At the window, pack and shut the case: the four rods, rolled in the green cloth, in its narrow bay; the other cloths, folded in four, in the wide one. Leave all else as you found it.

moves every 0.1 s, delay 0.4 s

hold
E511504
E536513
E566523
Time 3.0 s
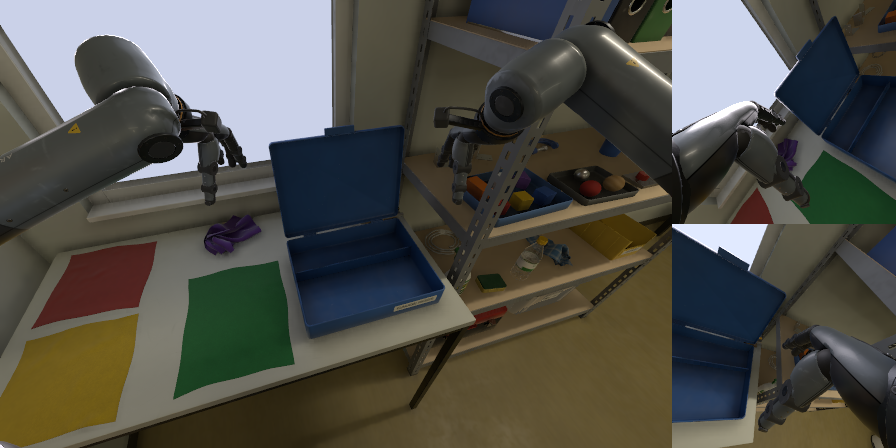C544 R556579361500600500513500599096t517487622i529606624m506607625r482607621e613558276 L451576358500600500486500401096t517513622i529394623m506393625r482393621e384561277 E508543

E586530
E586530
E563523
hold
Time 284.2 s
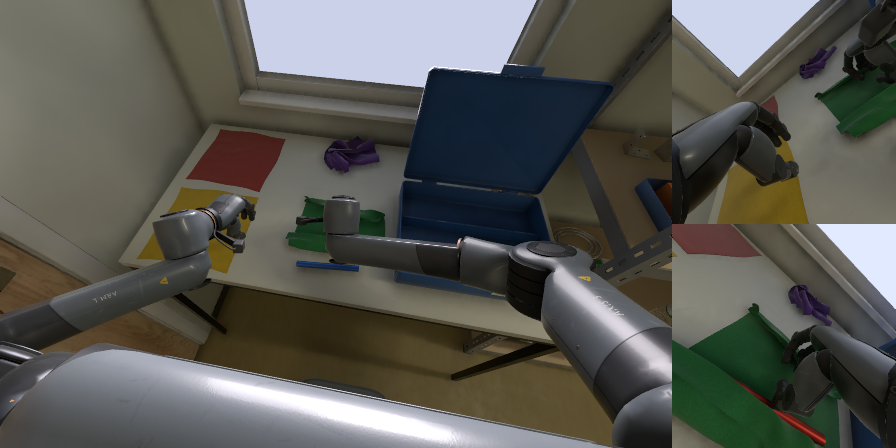C557 R503669358500600500511500599012t517526608i526567609m506544575r487540567e573593286 L446648346503599517482517403034t517478623i526428625m506428625r485428621e381581250 E510556

hold
hold
hold
hold
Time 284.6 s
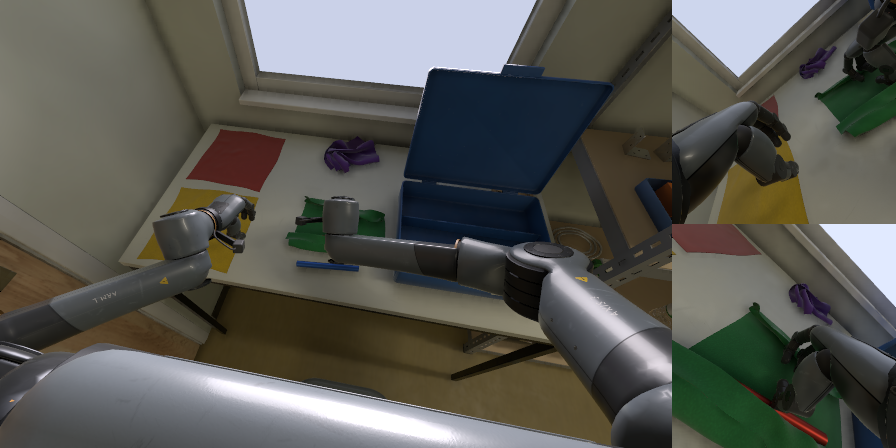C557 R503670359500600499512501599012t517527608i526567609m506544575r487540567e572593286 L446648346503599517482517403034t517478623i526428625m506428625r485428621e381581250 E510556

hold
hold
hold
R500501502
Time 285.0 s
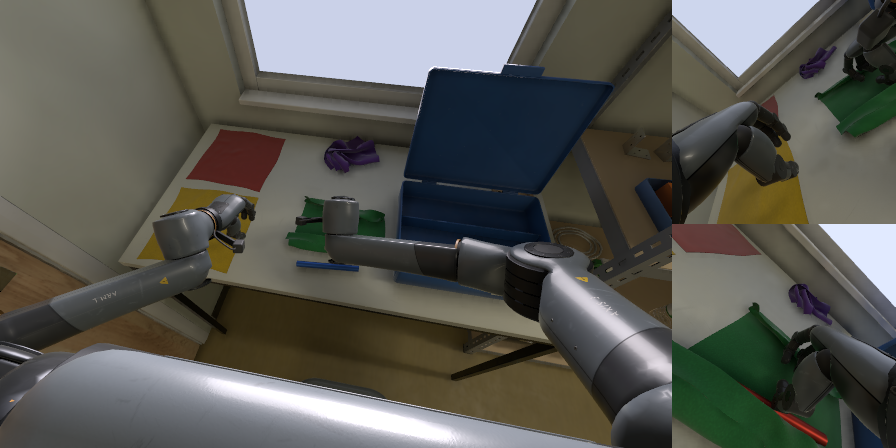C557 R503670359500600500512500599013t517526608i526567609m506544575r487540567e572593286 L446648346503599517482517403034t517478623i526428625m506428625r485428621e381581250 E510556

R501501504
R501501505
R500501506
R500500507
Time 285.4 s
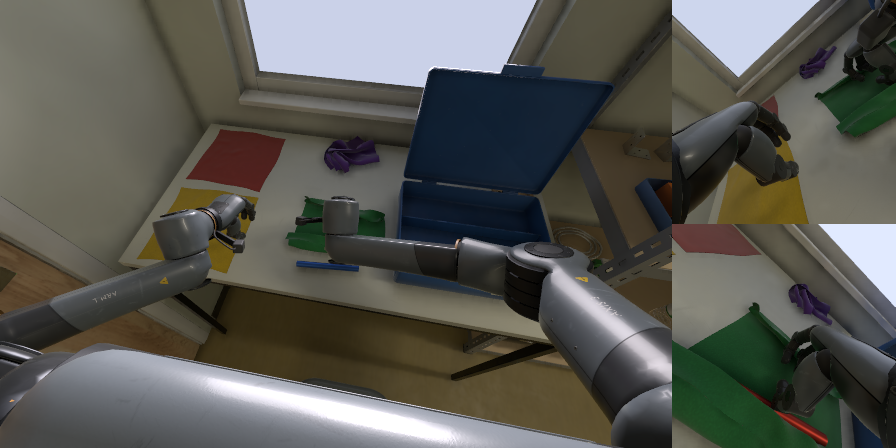C557 R503670359500600500512500599013t517526608i526567609m506544575r487540567e572593286 L446648346503599517482517403034t517478623i526428625m506428625r485428621e381581250 E510556

R501500506
R501501505
R501501504
R500501503
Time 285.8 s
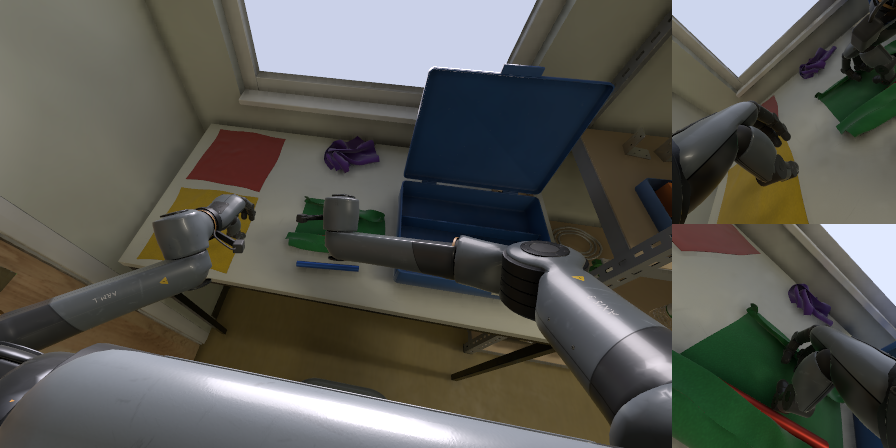C557 R504670361500600500512500599013t517526608i526567609m506544575r487540567e571593286 L446648346503599517482517403034t517478623i526428625m506428625r485428621e381581250 E510556

hold
R500500500
hold
hold
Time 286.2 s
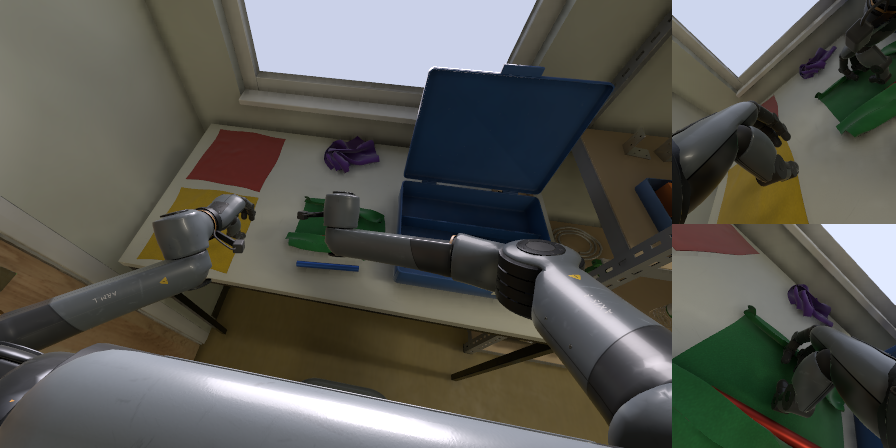C557 R504671363500600500512500599013t517526608i526567609m506544575r487540567e570593286 L446648346503599517482517403034t517478623i526428625m506428625r485428621e381581250 E510556

R500495500
R500490499
R500485496
R499483491
R497485483
R496490474
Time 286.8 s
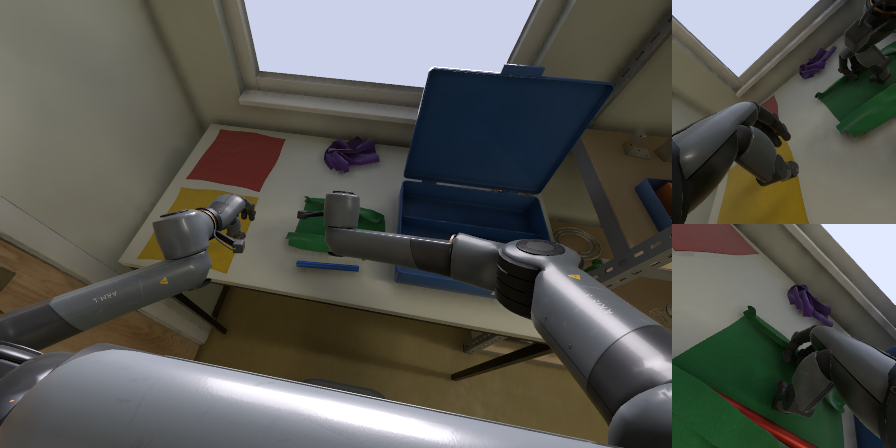C557 R504671363500600500512500599013t517526608i526567609m506544575r487540567e570593287 L446648346503599517482517403034t517478623i526428625m506428625r485428621e381581250 E510556

R495494470e512502494
R495497470500500500500e510503494
R494499470e508505494
R494501469e506506493
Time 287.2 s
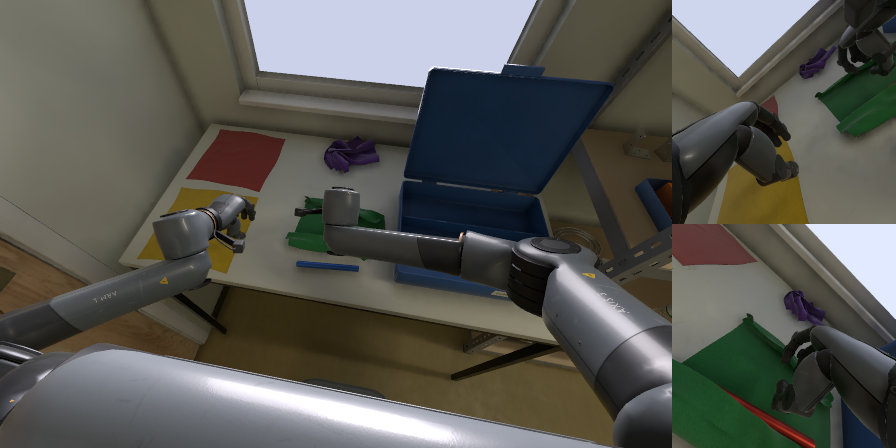C557 R503664359500600500512500599013t517526608i526567609m506544575r487540567e574592286 L446648346503599517482517403034t517478623i526428625m506428625r485428621e381581250 E510556

R494502469500500500500e504507492
R494504470e503507492
R495507474e501508493
R496509481e499507494
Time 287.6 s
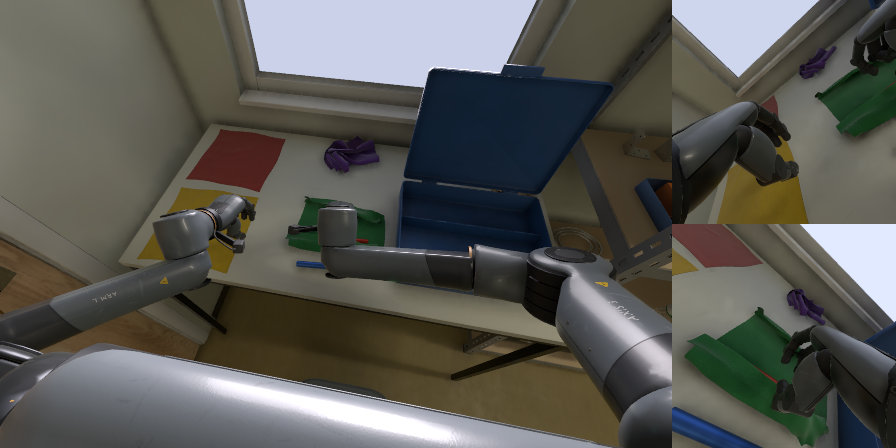C557 R501662348500600500512500599013t517526608i526567609m506544575r487540567e579594283 L446648346503599517482517403034t517478623i526428625m506428625r485428621e381581250 E510556

R497512488e498506496
R499510495
R500506498
R500502499
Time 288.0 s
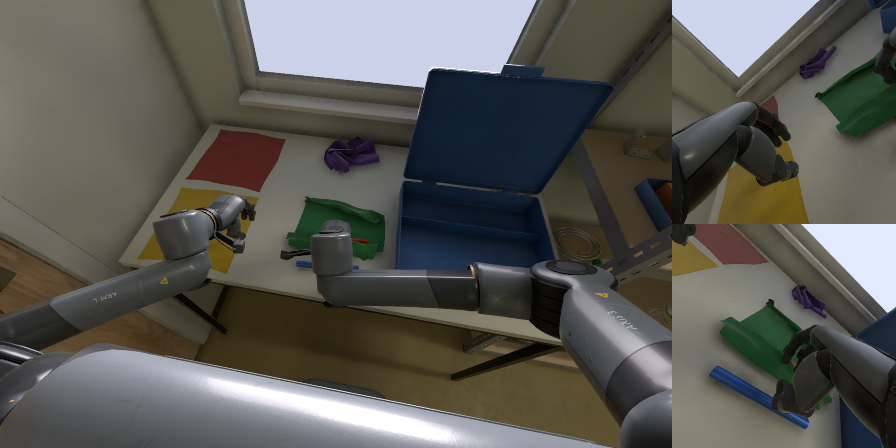C557 R498663334500600501512499599013t517526608i526567609m506544575r487540567e580597280 L446648346503599517482517403034t517478623i526428625m506428625r485428621e381581250 E510556

hold
hold
R500500499
R500499497
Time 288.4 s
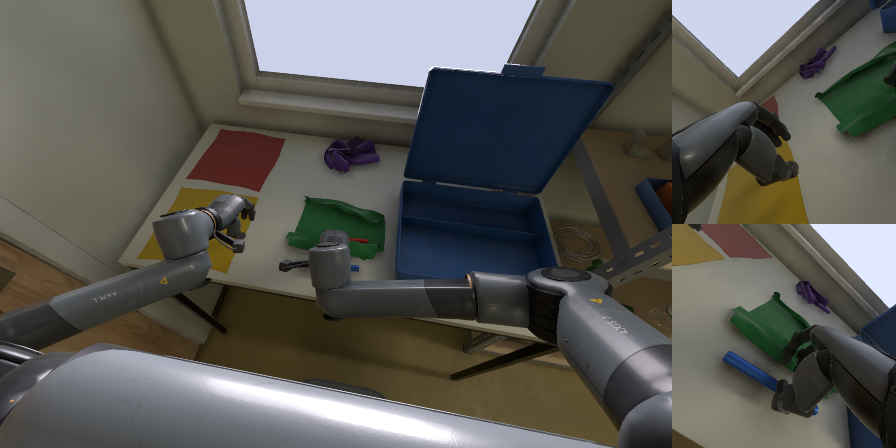C557 R498667330500600500512500599013t517526608i526567609m506544575r487540567e580598279 L446648346503599517482517403034t517478623i526428625m506428625r485428621e381581250 E510556

R500499495
R500499494500499500500
R500499493
R500500492
R500502493
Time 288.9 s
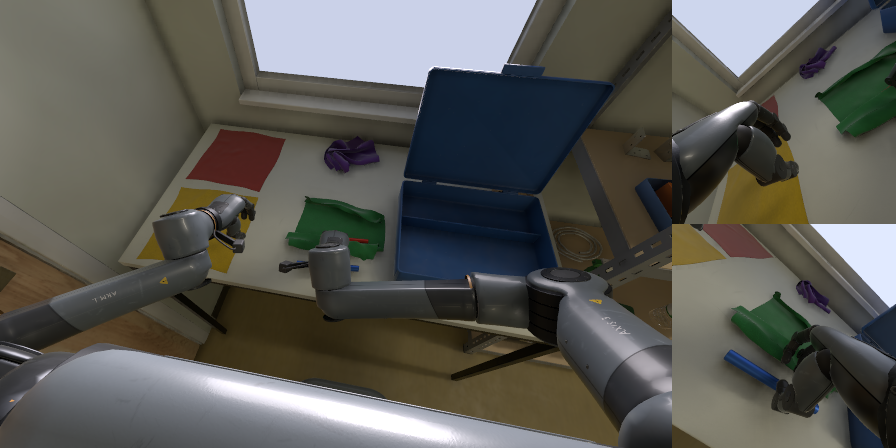C557 R498667330500600500512500599013t517526608i526567609m506544575r487540567e580599278 L446648346503599517482517403034t517478623i526428625m506428625r485428621e381581250 E510556

R500503495
R500503497
R500503498
hold
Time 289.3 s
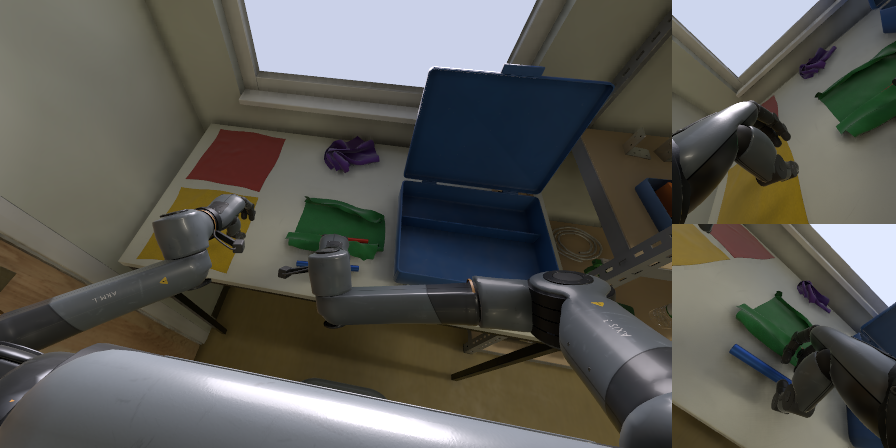C557 R497667327500600500511500599013t517526608i526567609m506544575r487540567e581599277 L446648346503599517482517403034t517478623i526428625m506428625r485428621e381581250 E510556

hold
hold
hold
R500501500
